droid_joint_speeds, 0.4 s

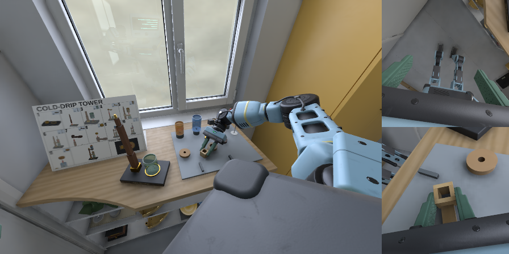R joints 116 80 -120 80 -29 74 -115, 410 -449 34, -1 79 -62, 100 1 0, 32. L joints 130 27 -62 114 -61 115 -84, 350 105 351, 0 0 -100, 0 -100 0, 110. Torso joints 421. Base. Head -48 36. Camera 165 -65 515, 54 -60 -59, -74 -67 0

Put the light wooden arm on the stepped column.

[0.29, 0.22, 0.27, 0.57, -0.25, -0.29, 0.91, 1.00, 0.00, 0.00, 0.00, -0.01, 0.00, 0.00, 0.00, 0.00, 0.000, 0.000, 0.000, 0.000, 0.00, 0.00]
